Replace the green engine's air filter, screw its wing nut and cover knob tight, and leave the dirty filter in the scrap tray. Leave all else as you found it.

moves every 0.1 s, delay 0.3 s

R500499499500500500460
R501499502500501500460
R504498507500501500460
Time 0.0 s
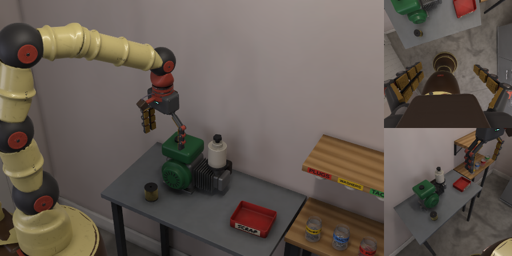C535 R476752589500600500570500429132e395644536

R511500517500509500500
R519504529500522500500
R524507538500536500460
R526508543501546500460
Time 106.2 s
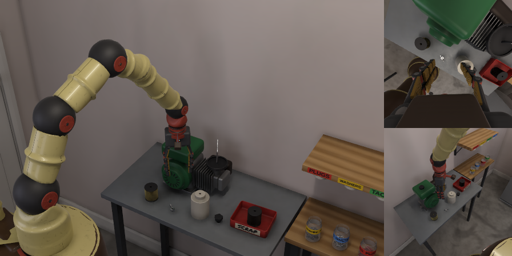C535 R485825644501600500600499507070e437680589

R464537511
R476539506
R489530503
R497517500
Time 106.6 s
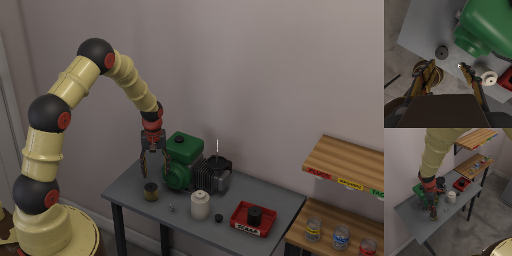C535 R460836653501600500600499507071e427682597

R499507498
hold
hold
R500498499500500500500
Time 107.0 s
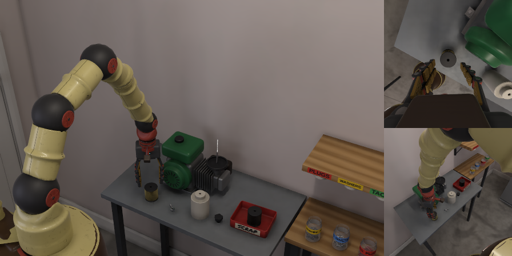C535 R456847654500600500600500507071e427690604

R500499499
R500499501500505500500
R500500503500511500500
R500507505500513500500
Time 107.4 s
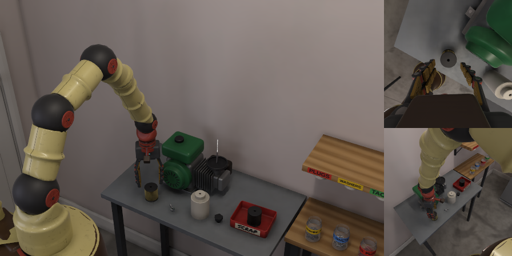C535 R456848654500600500600500507070e427691604

R500516504500513500500
R500520502500509500500
R500518500
R500512499
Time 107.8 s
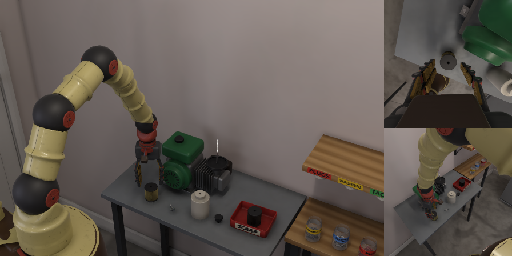C535 R456849656500600500600500494070e428693605

R500508498
R500503498
R500500498
hold
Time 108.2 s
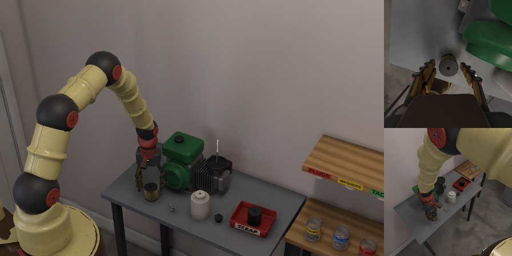C535 R456858657500600499599500486071e429699609

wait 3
R501498498
hold
R501498498
hold
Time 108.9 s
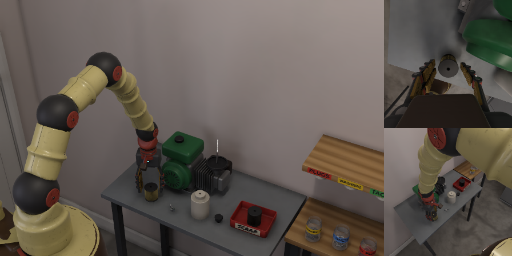C535 R456859657500600500599500486070e430700609

hold
R500498498500500500472
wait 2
R500499499
hold
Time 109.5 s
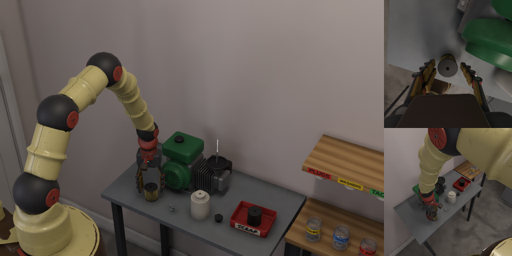C535 R456859656500600500599500486071e430700609

hold
Re503499507
Re503499507
hold
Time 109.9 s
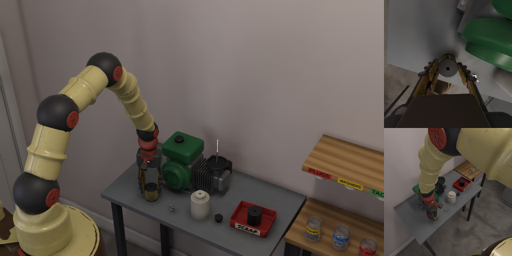C535 R456859656500600499599500486052e430700609

hold
hold
R499494498
R500486499
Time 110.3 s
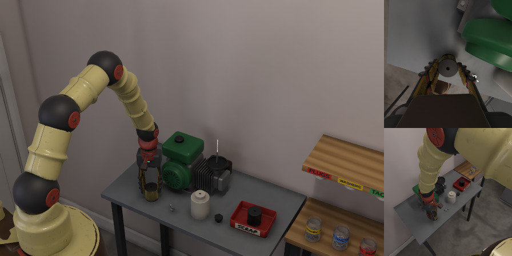C535 R457859656500600499599500486051e430699610

R501472499
R502458499
R504447499
R507440500500500500500
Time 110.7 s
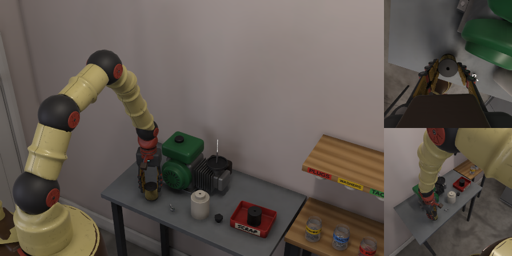C535 R456857656500600500599500486051e430697609

R512438500
R517439501
R522441501
R528443501
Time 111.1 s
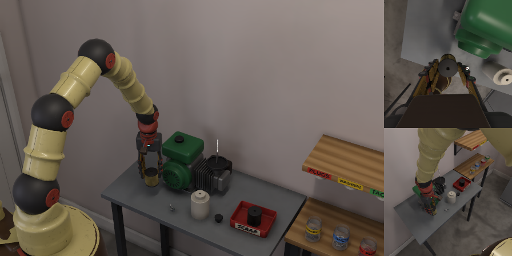C535 R458836656501600500599500486051e426683600

R533445502
R538449502
R543454502
R548459502
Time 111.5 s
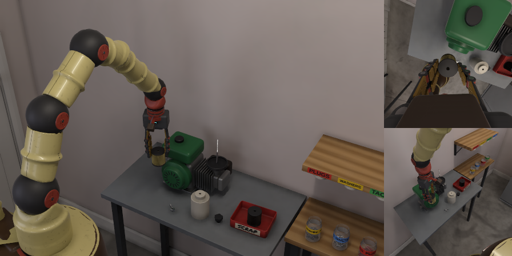C535 R467811657500600500599500486051e425672590

R553465503
R556471503
R558480503
R559487503
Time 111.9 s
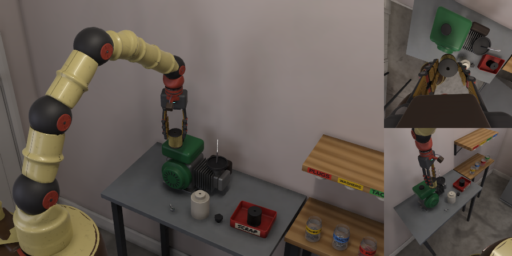C535 R485792658500600500599500486051e429669586

R554497502
R543506501
R526511500
R511510499
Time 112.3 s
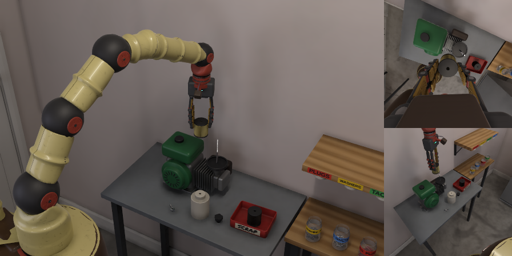C535 R510783660499600499599501486051e442677589

R501506498
hold
hold
hold
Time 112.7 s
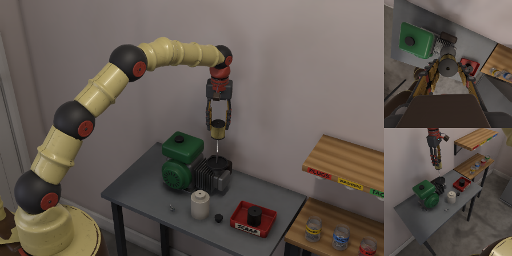C535 R523786661500600499599500486051e450685591

hold
R500499499
hold
R499502498
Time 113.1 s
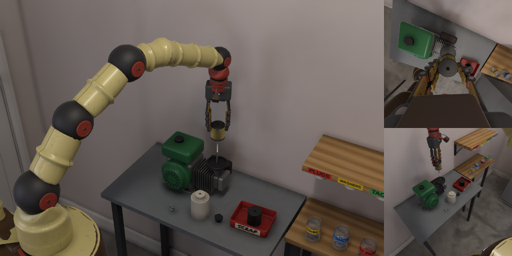C535 R523787661501600500599499486051e450685591

R499506498
R500511498
R500514498
R500521498
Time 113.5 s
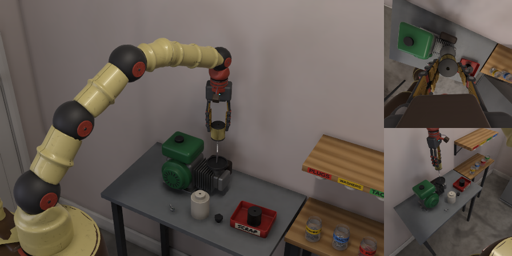C535 R523788661500600500599500486051e450685591

R500526498
R500529498
R499529499
R499529498
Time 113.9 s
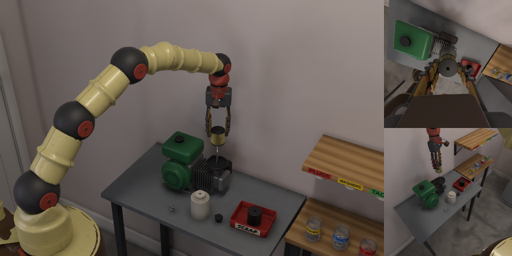C535 R523795661500600500599500486051e451688593

R500529498
R500526498
R500521499
R499514498
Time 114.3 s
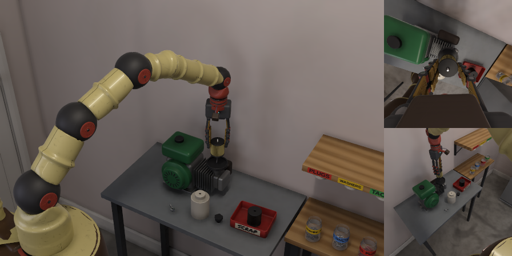C535 R523809661500600500599500486051e453694595

R499507498
hold
R500501498
hold
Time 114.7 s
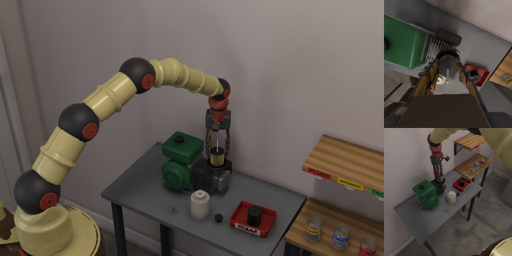C535 R523819661500600500599500486051e455698597

hold
R499501498500500500519
hold
hold
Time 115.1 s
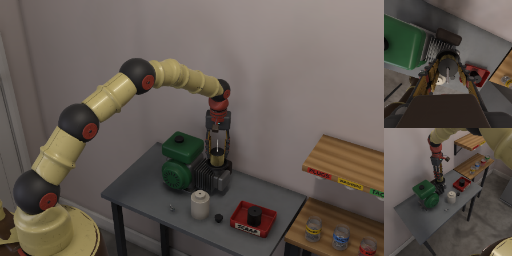C535 R523819661500600500599500486051e456699597

hold
hold
hold
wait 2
R500496499
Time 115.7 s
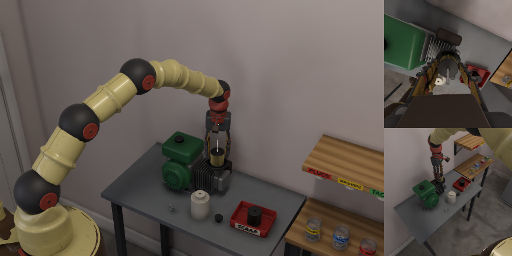C535 R523820661500600500599500486062e456699597

R500491499
R500482499
R498467497500501500500
R493455495500505500500
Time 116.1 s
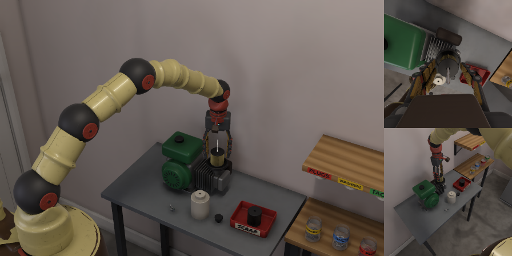C535 R523820661500600500599500486070e455699597

R481450488500519500500
R468453482500533501500
R458462477500542501500
R452475473499546501500
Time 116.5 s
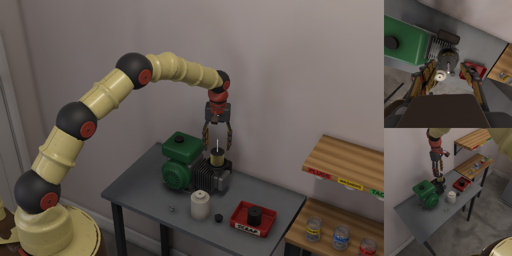C535 R522810661500600500599500484070e452691594

R449493472499548501500
R450510472499549501500
R456529475499548501500
R465543480500548501500
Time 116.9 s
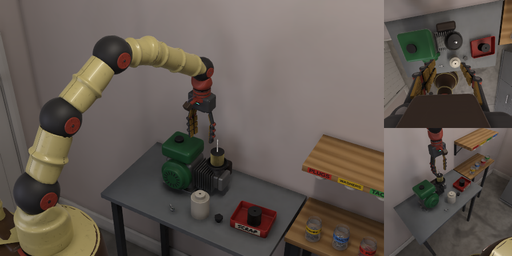C535 R507793653501600501579500438070e439673584

R474552485500548501500
R481556488500548501500
R486558491500548501500
R490559492500547501500
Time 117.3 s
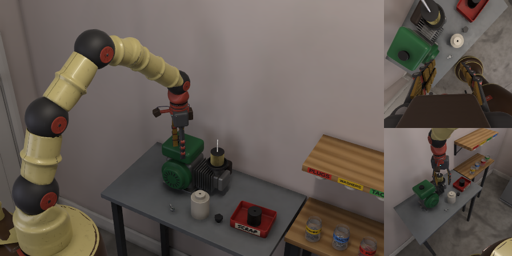C535 R486803642501600500509500400070e430668580

R493559494501545500500
R495559496501539499500
R497554498501525499500
R499547498501511500500
